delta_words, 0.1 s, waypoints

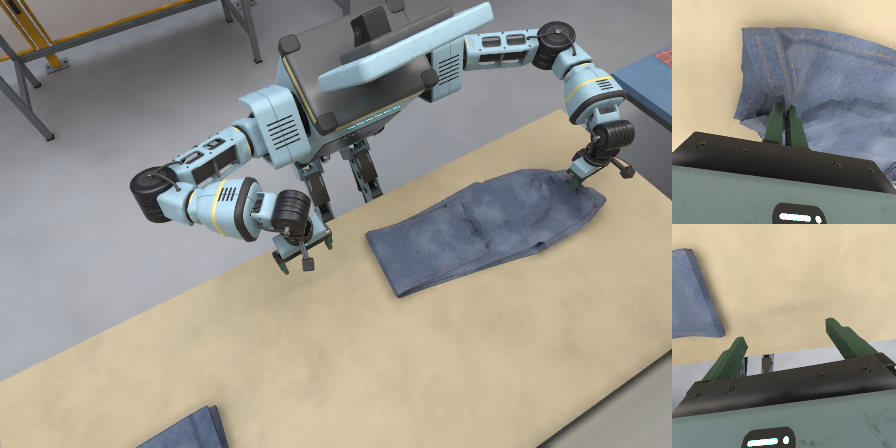R -97 884 440, 6 100 3, -86 6 -51, 110. L 674 991 718, 3 100 1, -86 3 -51, 6. Base. Camera 1058, -3 86 51, 100 3 0

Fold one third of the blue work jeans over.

L right 7 down 15 away 3 close 6
